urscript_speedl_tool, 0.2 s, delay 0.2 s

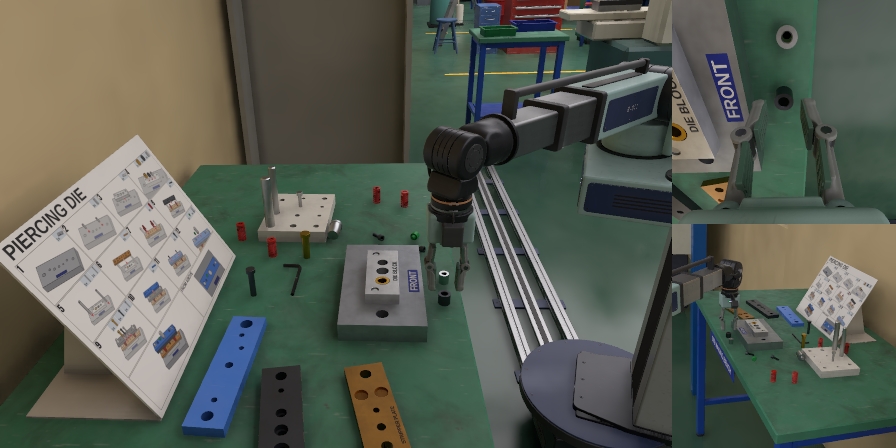R 165 508 752, 0 100 0, 100 0 -8, 33. Base. Camera 556, -2 46 89, 100 4 0

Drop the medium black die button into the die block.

speedl(in_tool([0.002, 0.000, 0.006, 0.00, 0.00, 0.00]), a=5)
rq_move(170)
set_base([0.000, 0.000, 0.00])
